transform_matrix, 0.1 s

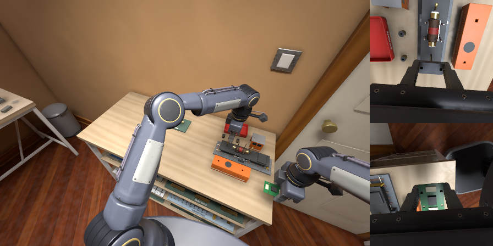R 325 -259 117, 0 0 -100, -98 19 0, 45. L 535 -86 137, 0 0 -100, -98 19 0, 45. Base. Camera 51 18 683, 67 17 -72, 25 -97 0
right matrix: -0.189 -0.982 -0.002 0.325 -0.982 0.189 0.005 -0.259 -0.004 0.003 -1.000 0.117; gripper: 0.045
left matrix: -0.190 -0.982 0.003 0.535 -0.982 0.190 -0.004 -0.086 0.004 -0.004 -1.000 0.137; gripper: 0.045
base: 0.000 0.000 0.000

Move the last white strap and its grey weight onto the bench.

right matrix: -0.188 -0.982 -0.001 0.325 -0.982 0.188 0.004 -0.258 -0.003 0.002 -1.000 0.117; gripper: 0.037
left matrix: -0.190 -0.982 0.002 0.543 -0.982 0.190 -0.003 -0.042 0.003 -0.003 -1.000 0.116; gripper: 0.035
